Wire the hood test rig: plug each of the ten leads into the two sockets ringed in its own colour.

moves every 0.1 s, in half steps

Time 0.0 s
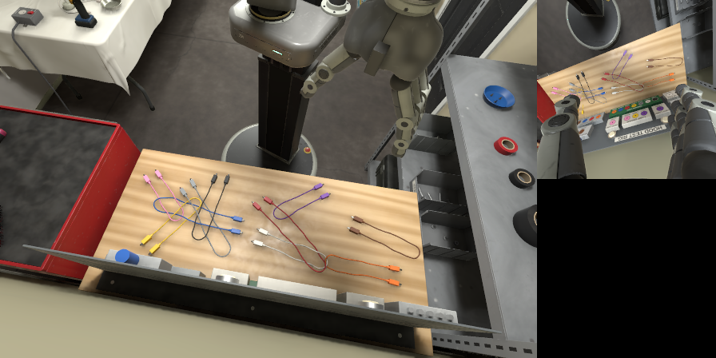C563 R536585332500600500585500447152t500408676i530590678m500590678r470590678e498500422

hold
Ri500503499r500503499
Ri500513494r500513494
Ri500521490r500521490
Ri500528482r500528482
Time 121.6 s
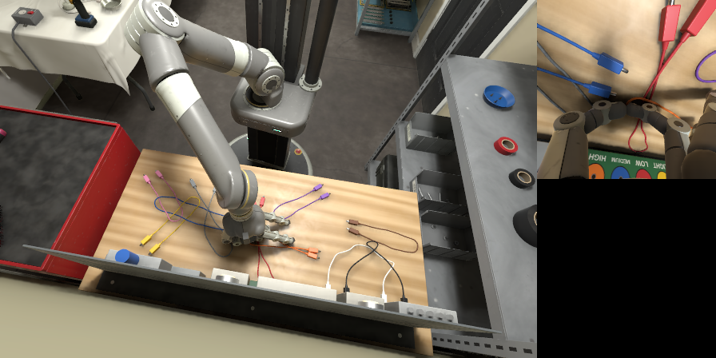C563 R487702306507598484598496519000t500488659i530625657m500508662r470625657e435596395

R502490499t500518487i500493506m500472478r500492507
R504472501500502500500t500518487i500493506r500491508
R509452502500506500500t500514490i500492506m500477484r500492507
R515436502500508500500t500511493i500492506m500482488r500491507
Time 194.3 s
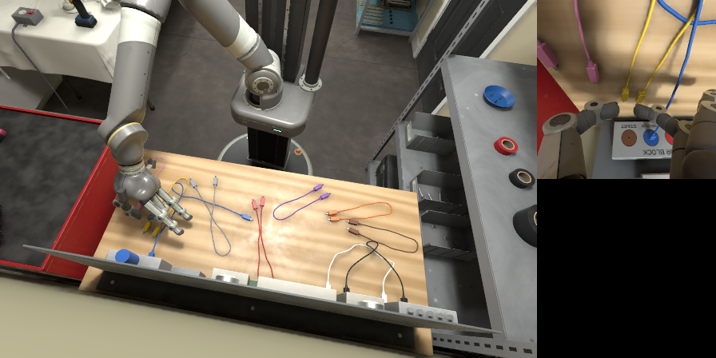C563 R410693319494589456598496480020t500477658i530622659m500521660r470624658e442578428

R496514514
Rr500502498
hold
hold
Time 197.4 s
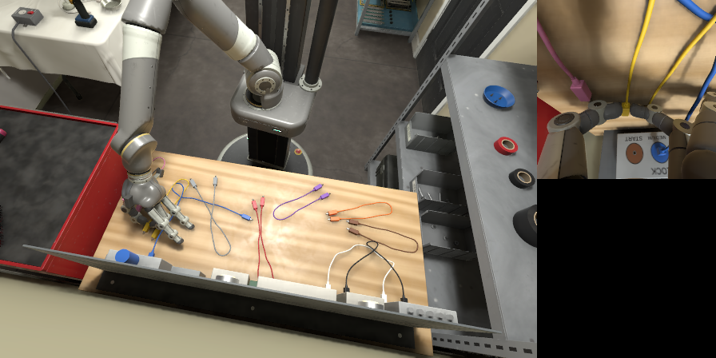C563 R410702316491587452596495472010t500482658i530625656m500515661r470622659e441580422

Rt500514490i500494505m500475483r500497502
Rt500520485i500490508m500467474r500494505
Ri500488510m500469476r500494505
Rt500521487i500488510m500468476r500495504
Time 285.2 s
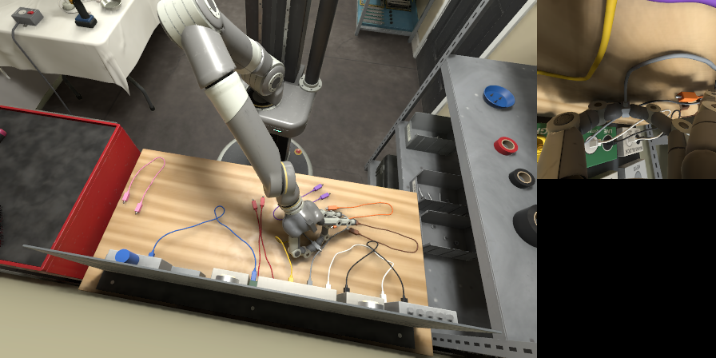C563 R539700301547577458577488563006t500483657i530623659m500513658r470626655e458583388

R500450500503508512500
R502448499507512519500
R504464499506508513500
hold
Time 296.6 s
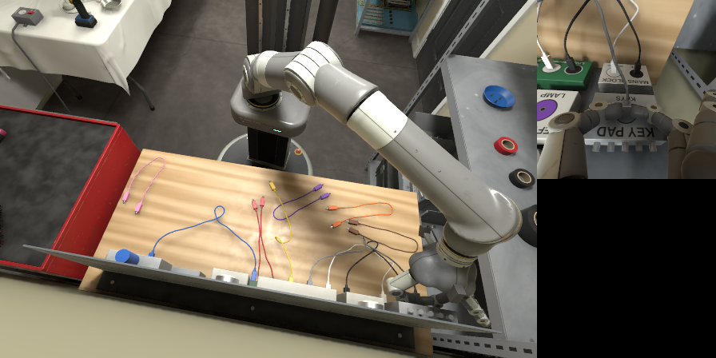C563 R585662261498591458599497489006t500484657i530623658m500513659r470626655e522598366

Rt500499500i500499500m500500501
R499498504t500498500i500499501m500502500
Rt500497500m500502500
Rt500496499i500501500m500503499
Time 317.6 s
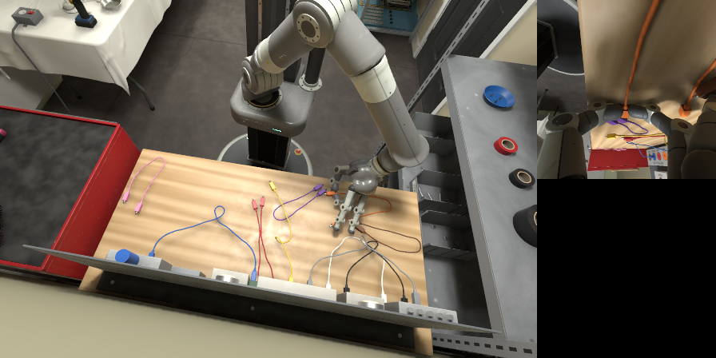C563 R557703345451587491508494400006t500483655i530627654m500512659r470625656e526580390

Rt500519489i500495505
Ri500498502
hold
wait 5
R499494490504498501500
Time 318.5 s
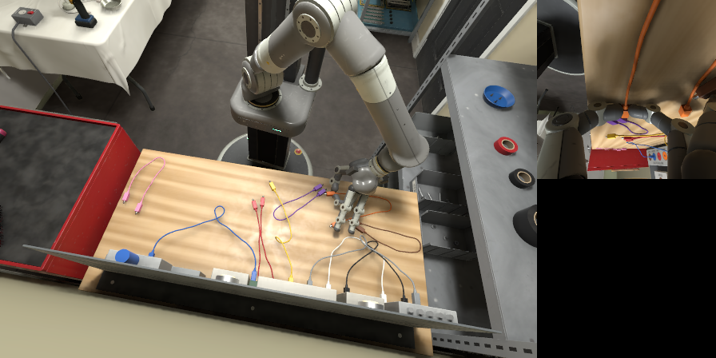C563 R557703345451586491508494400006t500483655i530628654m500512659r470627655e526580390

R499470482504498499500
R497440476503498497500i500499500
R497418476503496495500
R499410473502494493500i500501499
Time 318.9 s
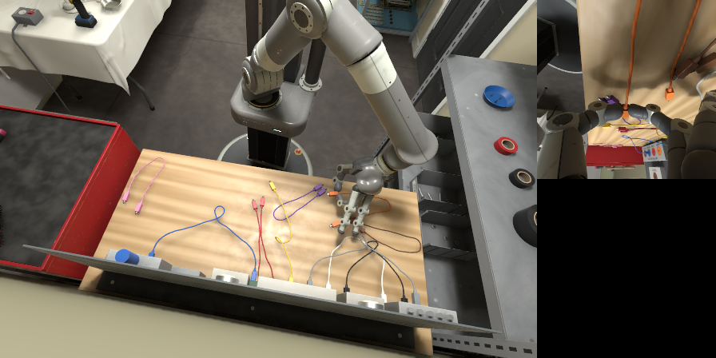C563 R557691341453588492510496401006t500483655i530623658m500512659r470627655e521576394

R497412474502494491500i500504496
R496412478501494489500
R494410479503492489500i500503497
R494410479503492489500
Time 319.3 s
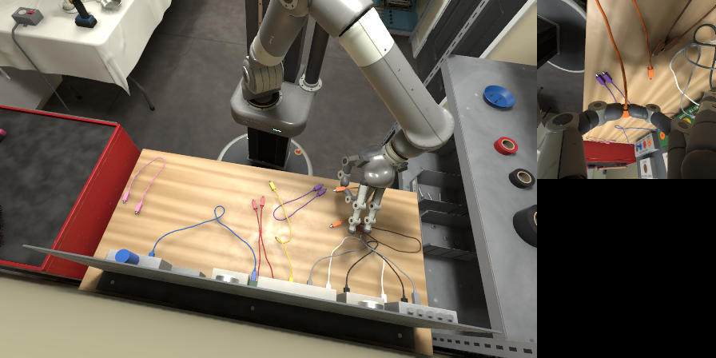C563 R556671335461592490515496401006t500483655i530624658m500512659r470627655e514570402

R493412481502492487500
R491410484504490484500
R492410486504490484500
R492410486504490484500
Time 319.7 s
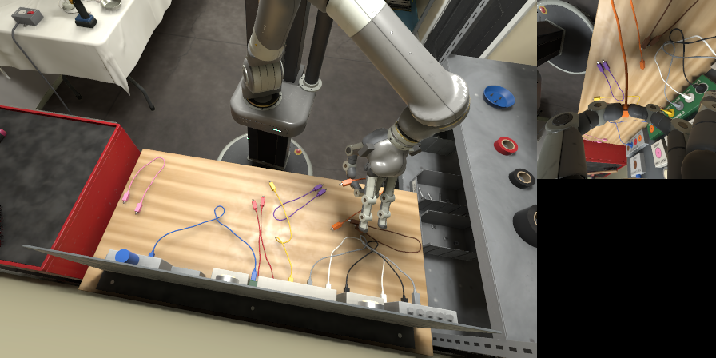C563 R555651332473596490522496403006t500483655i530624658m500512659r470627655e508566410

R490410488505488482500
R488410489505488482500
R487410489507488481500
R485412490507486481500
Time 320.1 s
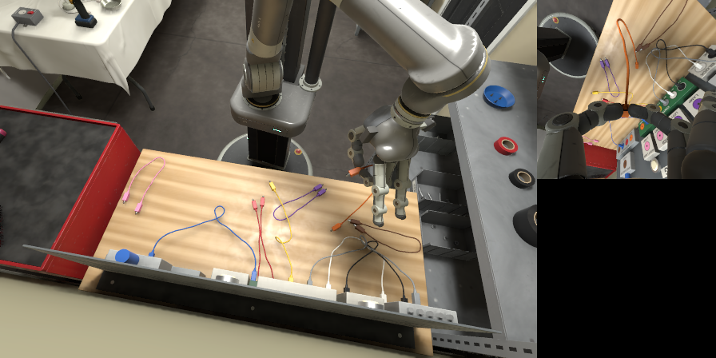C563 R553631329488599492531496405006t500483655i530624658m500512659r470627655e504564415

R478412490507486481500
R472414491507486481500
R466418489505486482500
R457422489506486484500
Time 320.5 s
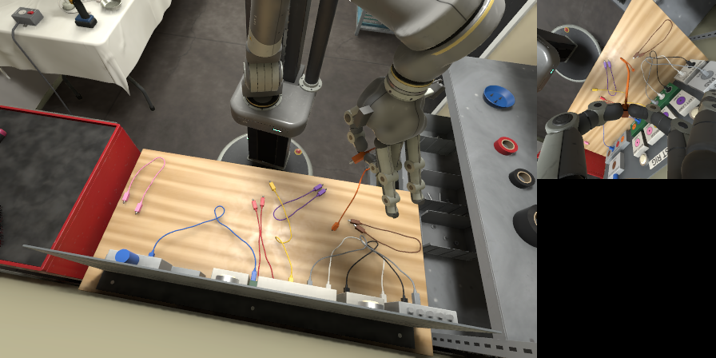C563 R547611327503600496541495409006t500483655i530624658m500512659r470627655e501564416

R448426492506484486500
R437438491505484488500
R427450492504486491500
R417464495500486492500
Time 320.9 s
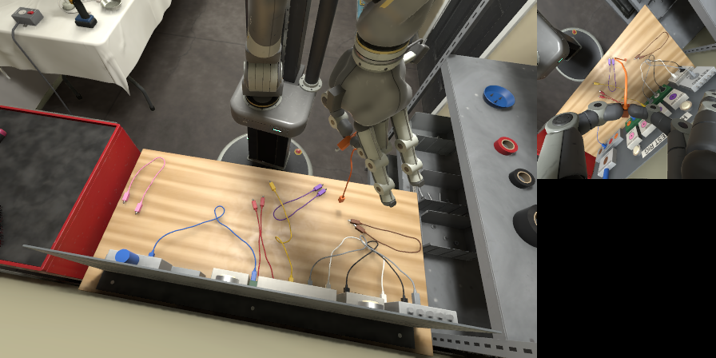C563 R534597326513599500551493414006t500483656i530624658m500512659r470627655e498565413

R410476499498486494500
R407484504499488498500
R410490505500490500500
R411494509500490500500
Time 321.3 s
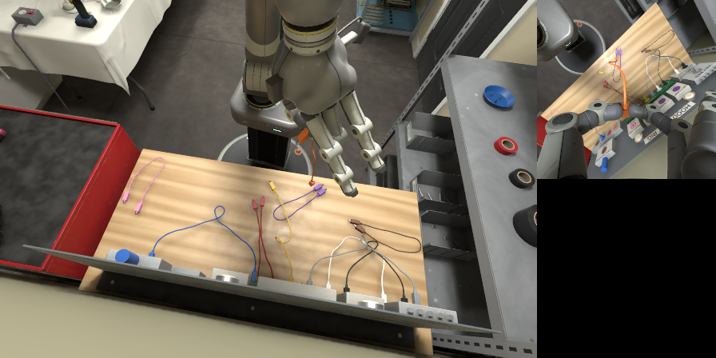C563 R514592326517599500559490420006t500483656i530624658m500512659r470627655e495564416

R411496515500490500500
R410498520502490501500
R412500521503490503500
R414504525504490505500
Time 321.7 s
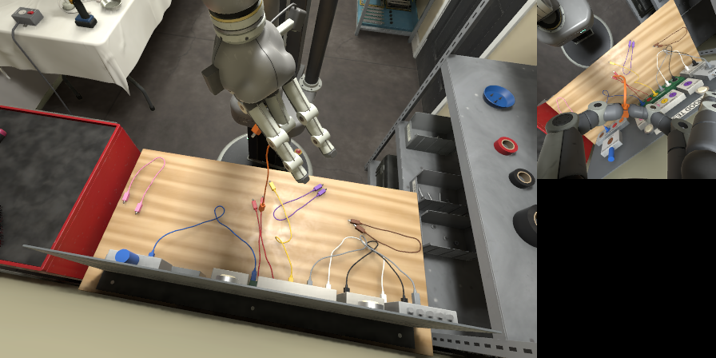C563 R494592330517599502565490425006t500483656i530624658m500512659r470627655e492563419

R415506531504492507500
R416510533506492505500
R418516534507492504500
R420528532509494504500
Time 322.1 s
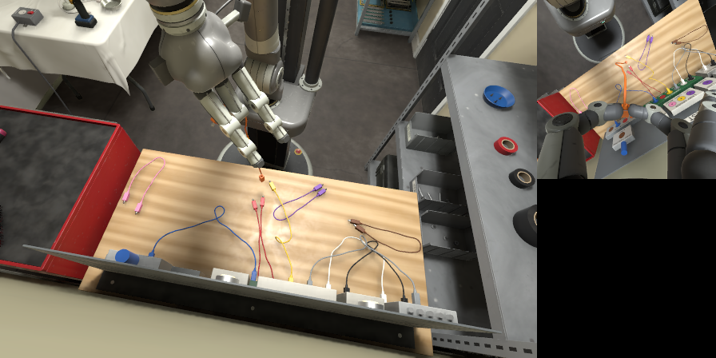C563 R475594337513599506570495429006t500483656i530624658m500512659r470627655e490563421

R427540527511496501500
R448560515511496495500
R469578501510494491500
R483586484501486489500
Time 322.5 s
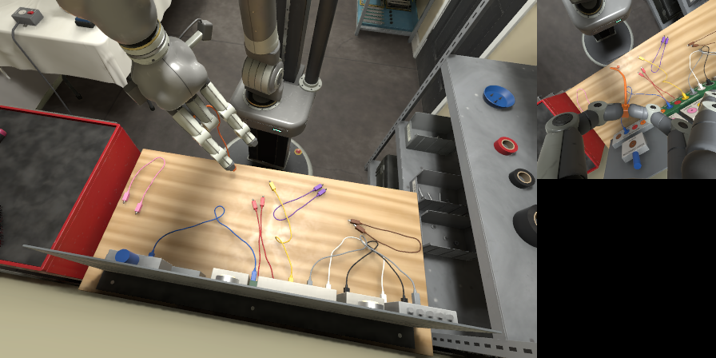C563 R463607341517598514573497432006t500483656i530624658m500512659r470627655e488563420

R487584468491476490500
R486578460482468489500
R486576452476466488500
R484574453472466489500
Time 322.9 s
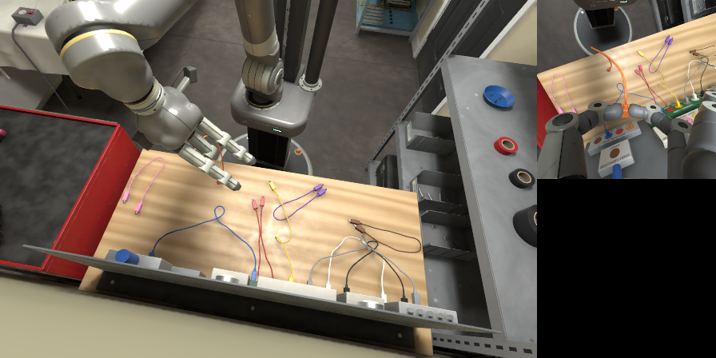C563 R460625332523597508585484451006t500483656i530624658m500512659r470627655e485564416

R485574454471468492500
R488578460471476500500
R490582465471482506500
R492582471468486511500
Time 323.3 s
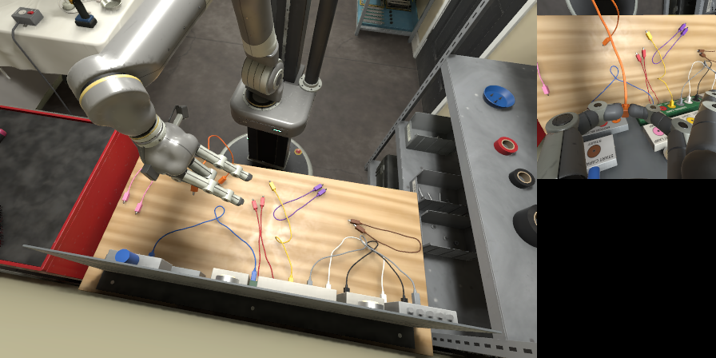C563 R458643323525597494593474473006t500483656i530624658m500512659r470627655e484565416

R491584476467492516500
R492584479468496520500
R492584479467498524500
R493584475467498524500
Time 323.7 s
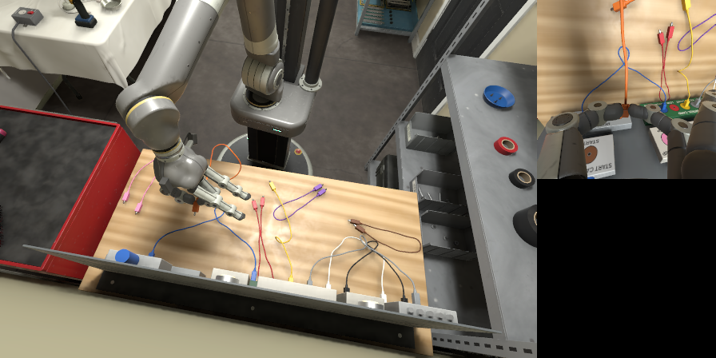C563 R455662318513595473597482483006t500483656i530624658m500512659r470627655e487563420

R494582471471498523500
R491578461475498520500
R491574453477498515500
R490568443482498511500
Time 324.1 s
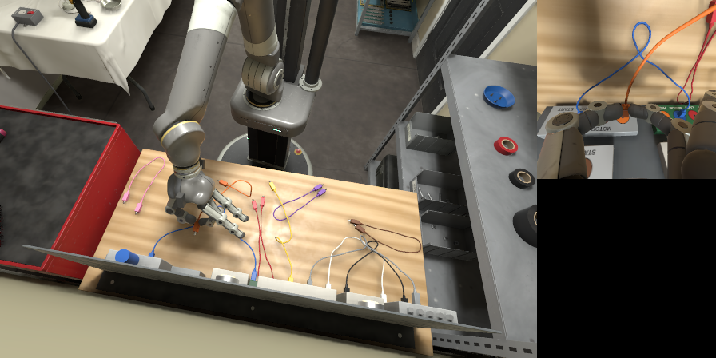C563 R453680309501590456599493487006t500483656i530624658m500512659r470627655e485564416

R488560437488498510500
R492546442491500505500
R495530454494500502500
R497514476
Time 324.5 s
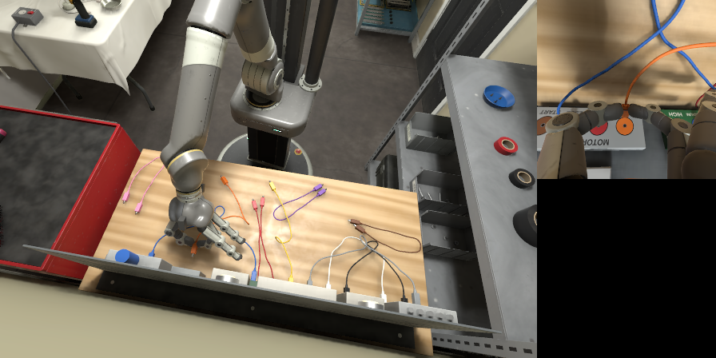C563 R451691297497587451599496487006t500483656i530624658m500512659r470627655e479569404

R501502489
hold
hold
R500500500
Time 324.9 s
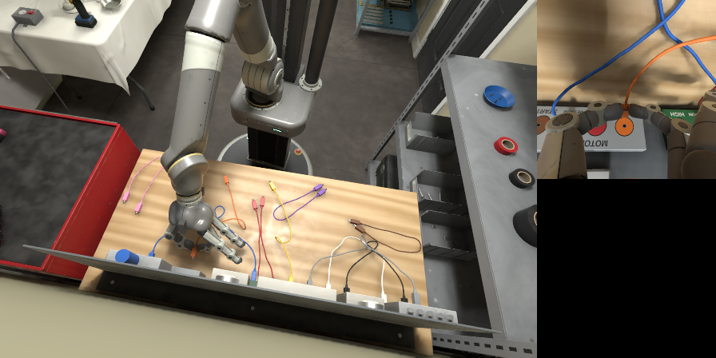C563 R451692296497587451599496488006t500483656i530624658m500512659r470627655e478569403

hold
hold
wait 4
R500490492
R499484484
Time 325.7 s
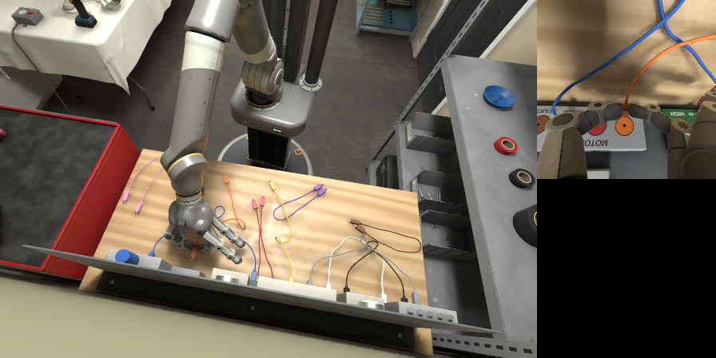C563 R451691295497587450599496488006t500483656i530624658m500512659r470627655e478569403

R501488487499500502500
hold
R500500500500500500500
hold
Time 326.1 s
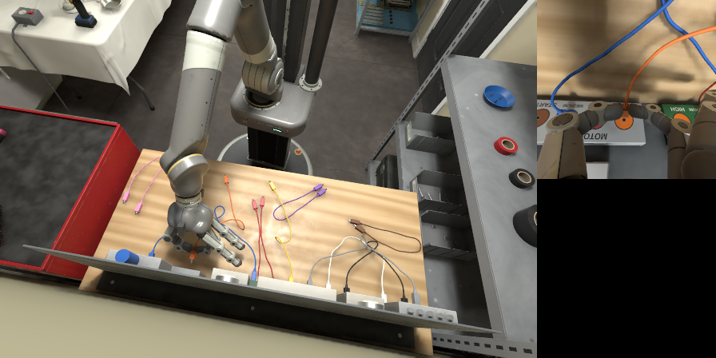C563 R451689294497587450599497488006t500483656i530624658m500512659r470627655e479569402

hold
hold
hold
hold
R500498492496500501500
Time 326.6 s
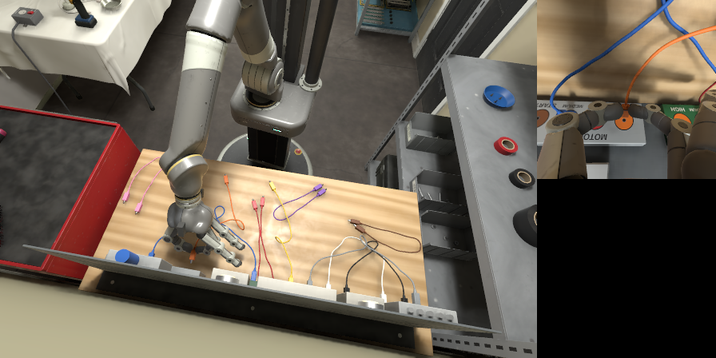C563 R451689294497586450599497488006t500483656i530624658m500512659r470627655e479569402

R498498486492502502500
R497500484
R497500484
R498500486
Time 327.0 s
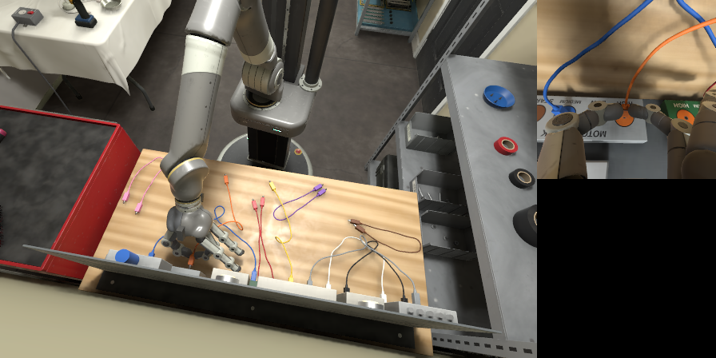C563 R450689290495585448599497487006t500483656i530624658m500512659r470627655e478570401

R499500488
R499500488
R499502490
R499500488
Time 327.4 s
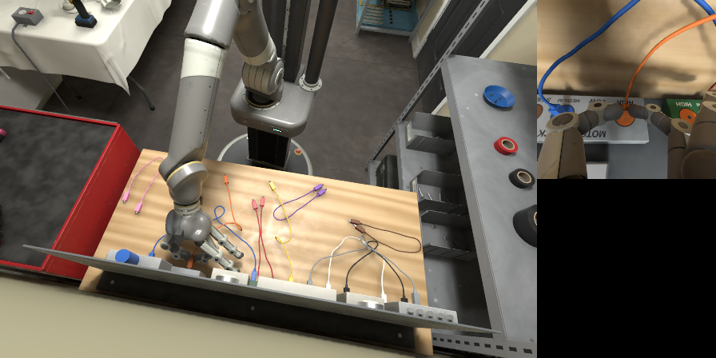C563 R450690288495585448599497487006t500483656i530624658m500512659r470627655e478571399

R497500484
R497502482
R496502480
R498502480
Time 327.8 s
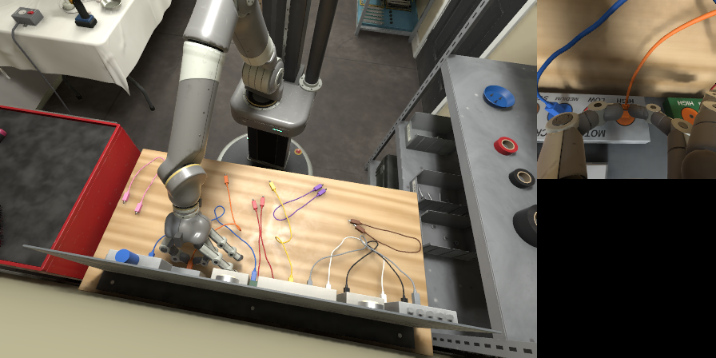C563 R450690287496585447599497487006t500483655i530624658m500513659r470627655e477572398

R498502478r500499501
Rr500498502
Rr500497503
R499502490r500496503
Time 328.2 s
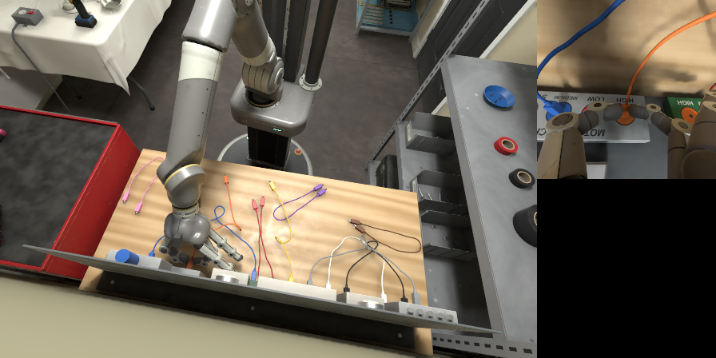C563 R450690286496585447599497488006t500483655i530624658m500513659r470627655e477572397

R499502496
R501500502r500498501
R500500508
hold
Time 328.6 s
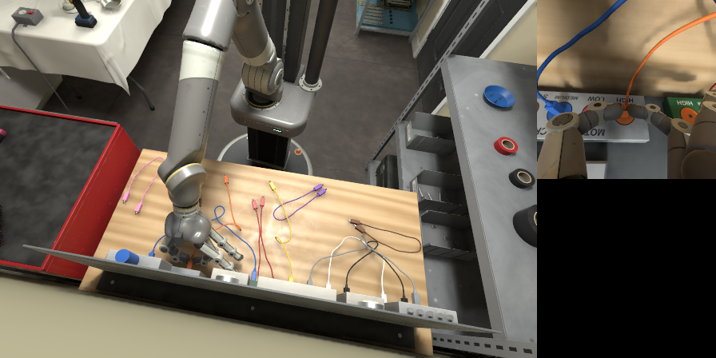C563 R450689287496585447599497488006t500483656i530624658m500512659r470626655e477571398

R502500506501502498500r500498503
Rr500493507
hold
Rt500515492i500502498m500475483r500495505
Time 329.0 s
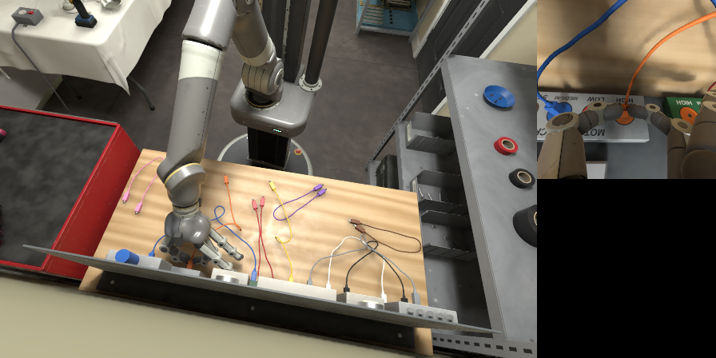C563 R450689287497585447599497488006t500482656i530624658m500512659r470624657e477571399

Rt500505497i500501499m500490495r500499500
Rt500499500i500501500m500501500r500502498
Rt500498500m500502500r500503497
Rt500497499m500503499r500503498
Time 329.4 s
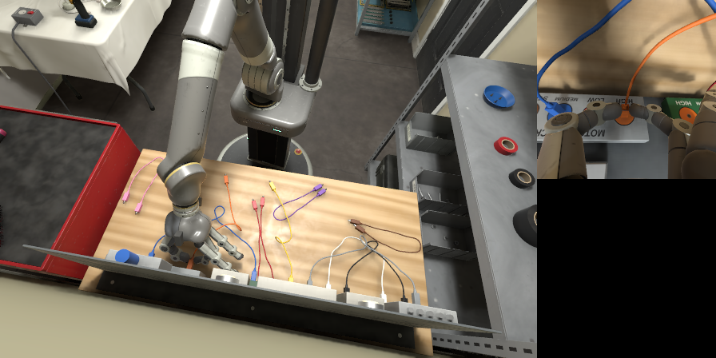C563 R450689287497585447599496488010t500481657i530624658m500514660r470624658e477571399

Rt500496499m500503499
Rt500495500m500507499r500502498
Rt500498501m500506500r500501499
Rm500504501
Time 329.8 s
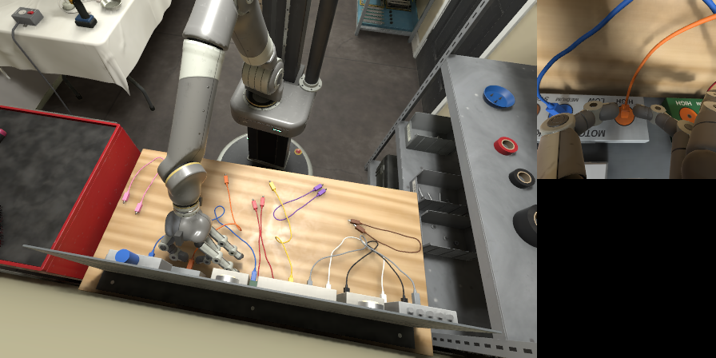C563 R450689287496585447599496487020t500477656i530624658m500520659r470625656e477571399

Rt500500502
Rr500499501
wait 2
R504484520500502500500
R506466542500506500500
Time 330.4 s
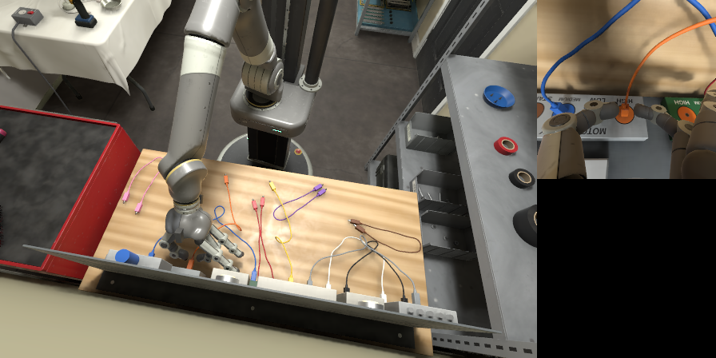C563 R450687290496585447599496486021t500477658i530624658m500521660r470625657e478570401

R512448563500516500500
R517444572502526499500
R518454561504532499500
R515466544506534498500
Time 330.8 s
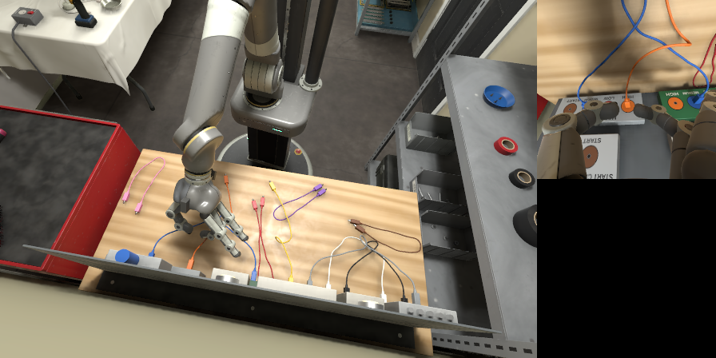C563 R453676304486585450594496467021t500477658i530624658m500521660r470625657e489564416

R512474534506534498500
R509476533504536501500
R511480530504540499500
R510486526504542499500
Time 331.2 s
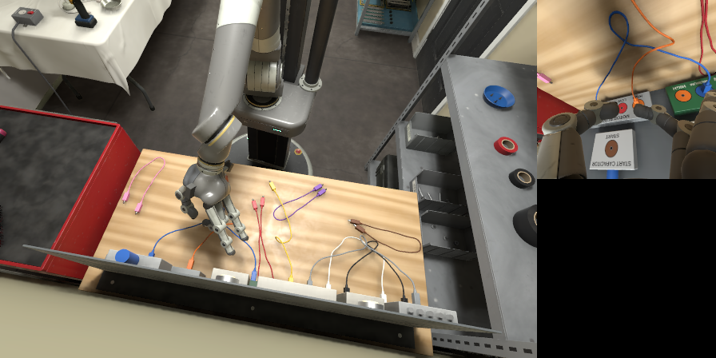C563 R456671311474587458581496441021t500477658i530624658m500521660r470625657e493563424

R510490528504546499500
R512490534502554499500
R512494536502560499500
R512500536502562499500
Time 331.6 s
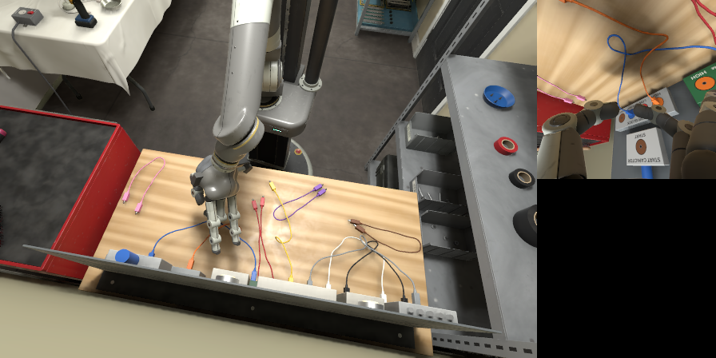C563 R458670319460588473550496413021t500477658i530624658m500521660r470625657e494562425

R512506536501562498500
R512508536501562498500
R512510536503562497500
R510512535501562498500
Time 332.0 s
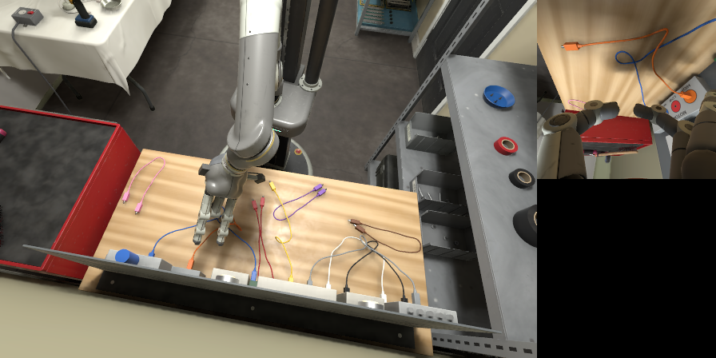C563 R460671328454589494504496400021t500477658i530624658m500521660r470625657e496563419

R510512535501562498500
R511512537502560499500
R510516535502560499500
R510516535499560498500
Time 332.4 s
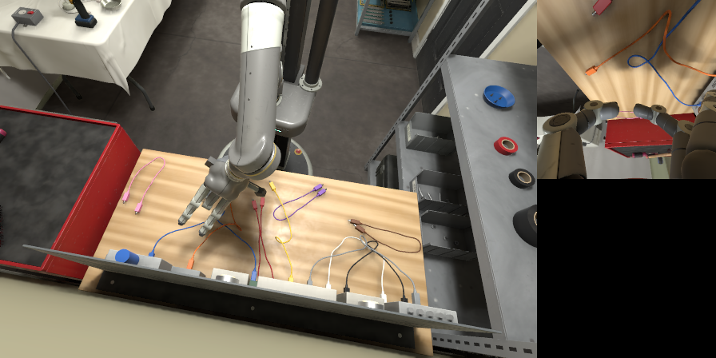C563 R462675336457589516458496409021t500477658i530624658m500521660r470625657e496565412

R508518535499562498500
R509520537501562498500
R508524535501560498500
R508528535499560498500
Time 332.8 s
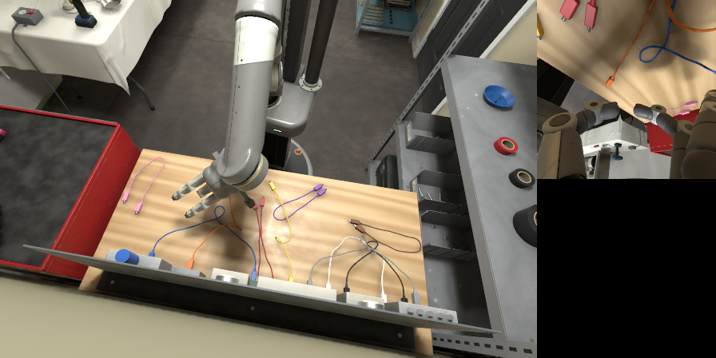C563 R465679345470589533421496439021t500477658i530624658m500521660r470625657e496567406

R508536535499560498500
R509548537499560498500
R506556529500550500500
R504556520498532501500
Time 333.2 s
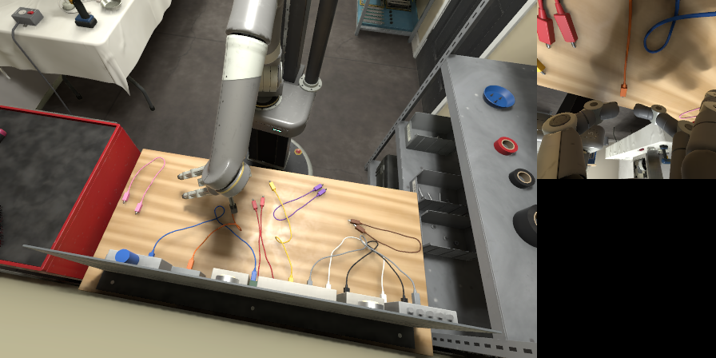C563 R466690352486590542403496476021t500477658i530624658m500521660r470625657e494569400

R503544510498516501500
hold
R500502500
hold
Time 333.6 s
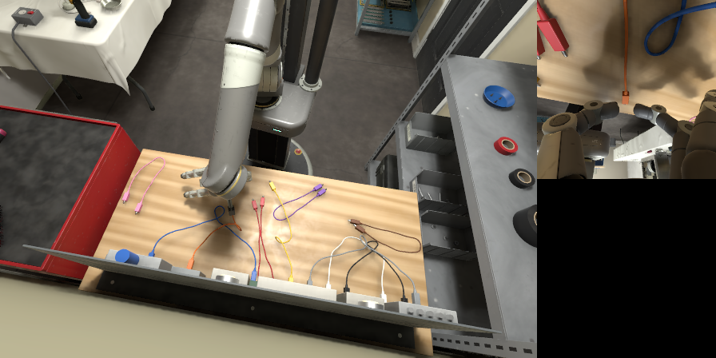C563 R467694353488590542402496480021t500477658i530624658m500521660r470625657e494570398

R500500500
hold
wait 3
R499506502502500499500
R499516504506500500500
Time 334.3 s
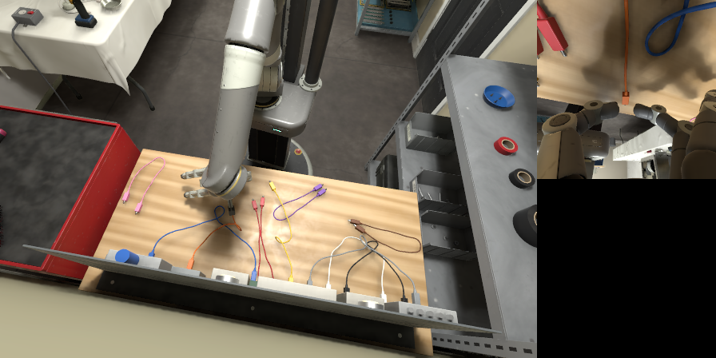C563 R467695353488589543402496480021t500477658i530624658m500521660r470625657e494570397

R499524504509500502500
R499528504507500502500
R500524506505500503500
R500518506
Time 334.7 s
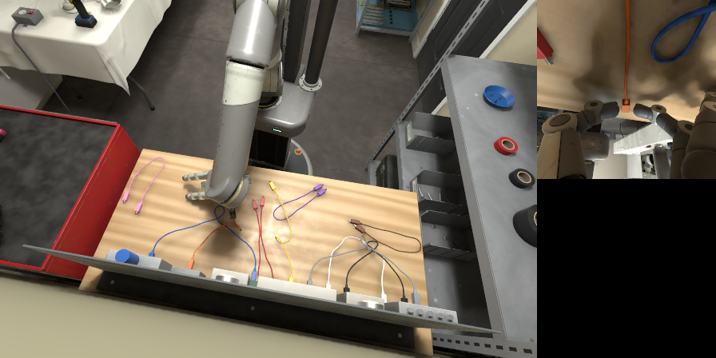C563 R467701354486587548402496480021t500477658i530624658m500521660r470625657e494573391

R499514502
R498510501i500502498
hold
R500504500501500498500i500501499
hold
Rt500501500i500501499
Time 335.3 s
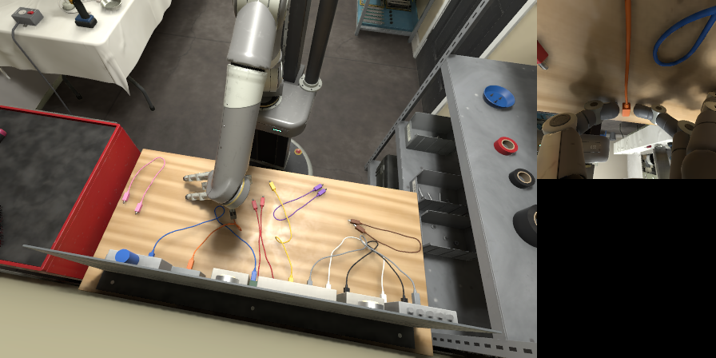C563 R467702354486587547402495480020t500478658i530627655m500521660r470625657e495574390

Ri500501499
hold
Ri500501499
R498502501i500501499
hold
Ri500500499
hold
Rt500504500i500497502m500495500
hold
Rt500504500i500499501m500495500
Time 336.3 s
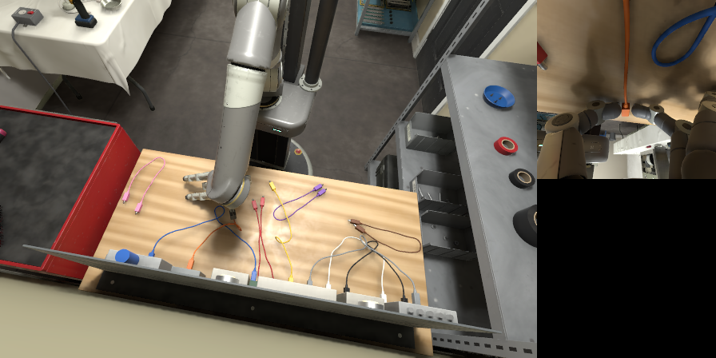C563 R466702354485587547402494480013t500480658i530625657m500517660r470625657e495574390

Rt500504500m500494500
Rm500495500
Rt500499500m500499499
Rt500506495i500498502m500487491r500496503
Rt500515490i500494505m500475482r500493506
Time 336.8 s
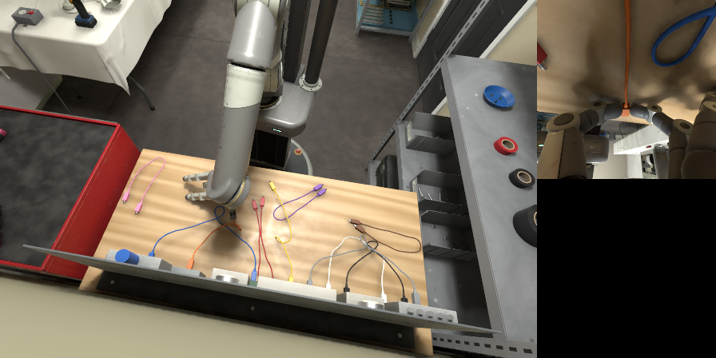C563 R466702354485587547402494480009t500482658i530625657m500514660r470624658e495574390

Rt500521486i500490508m500468475r500493506
Ri500491508m500470478r500492506
Ri500493506m500468477r500492506
Ri500493506r500492506
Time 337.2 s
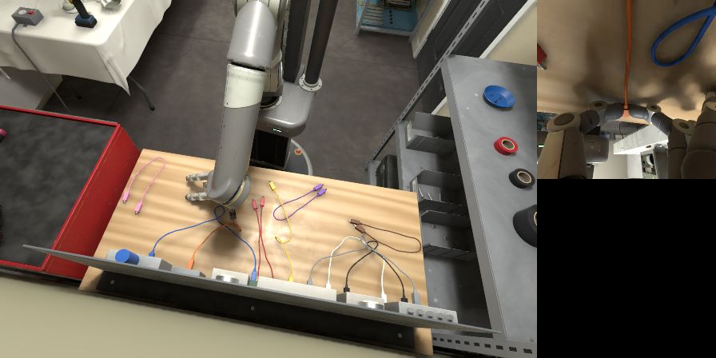C563 R466702354485587547402494480006t500483656i530624657m500513659r470614665e495573390

Rt500520487i500490508r500492505
Ri500502498r500509493
Ri500505496r500516487
Ri500507493
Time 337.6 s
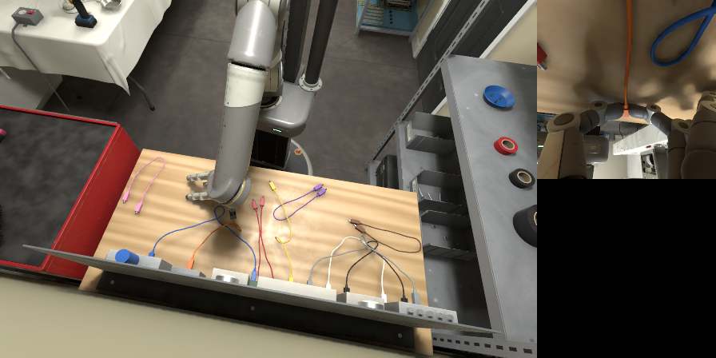C563 R466702354485587547402494480006t500483657i530624658m500513659r470617663e495573391

Ri500507493
Ri500503497
Ri500493507
Ri500493507
